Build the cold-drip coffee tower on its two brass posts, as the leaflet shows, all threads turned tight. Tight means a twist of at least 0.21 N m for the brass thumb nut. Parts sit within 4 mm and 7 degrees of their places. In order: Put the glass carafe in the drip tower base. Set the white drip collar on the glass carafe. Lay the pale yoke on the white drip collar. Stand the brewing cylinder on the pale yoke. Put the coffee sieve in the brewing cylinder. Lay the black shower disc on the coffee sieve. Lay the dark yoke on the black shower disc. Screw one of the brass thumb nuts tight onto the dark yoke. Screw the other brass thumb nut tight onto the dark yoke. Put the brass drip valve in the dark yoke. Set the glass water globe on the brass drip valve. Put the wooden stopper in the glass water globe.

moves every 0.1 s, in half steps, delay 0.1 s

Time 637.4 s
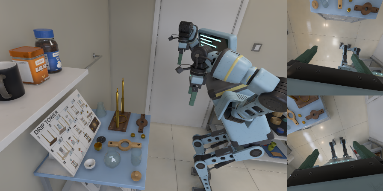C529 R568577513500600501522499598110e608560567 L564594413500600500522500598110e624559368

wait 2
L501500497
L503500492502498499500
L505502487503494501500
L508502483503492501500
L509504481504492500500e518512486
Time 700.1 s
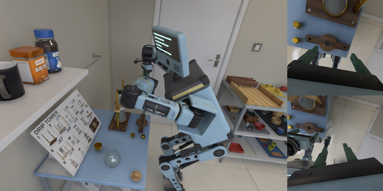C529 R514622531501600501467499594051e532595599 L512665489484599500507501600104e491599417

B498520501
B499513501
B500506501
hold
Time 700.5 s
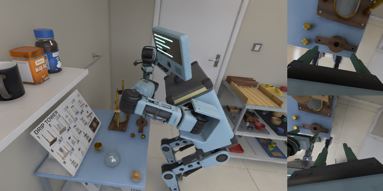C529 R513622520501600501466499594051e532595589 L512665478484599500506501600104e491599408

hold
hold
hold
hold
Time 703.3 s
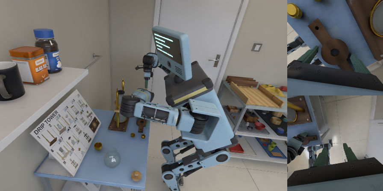C529 R516640539500600501502499600051e551608603 L509689480487598489438501579104e491612417

hold
L500500500500498500465
hold
hold
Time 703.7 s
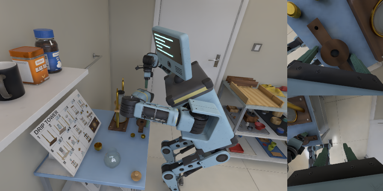C529 R516640539500600501502499600051e551608603 L509690480487598489438500579104e491613417

hold
hold
hold
L497476499
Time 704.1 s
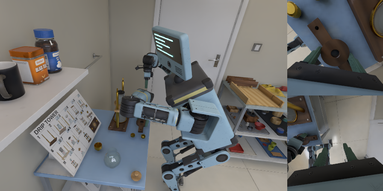C529 R516640539500600501502499600051e551608603 L509690480487598489438500578085e491613417

L493448499
L486422498e503448481
L481404497
L478398499
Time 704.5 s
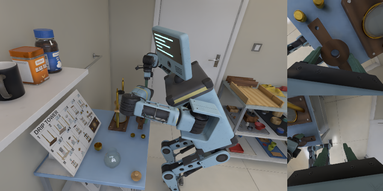C529 R516640539500600501502499600051e551607603 L508679480487599489438500578085e491607415

L478398499500500500500
L477396502
L477396502
L474396501e517448490
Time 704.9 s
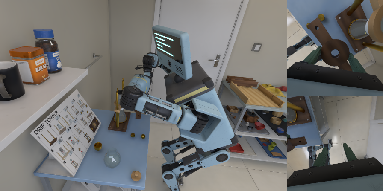C529 R516640539500600501502499600051e551607604 L503657480487599489438500578085e493595411

L470400500e519450494
L466400502e519456498
L464402503e519458503
L457404502
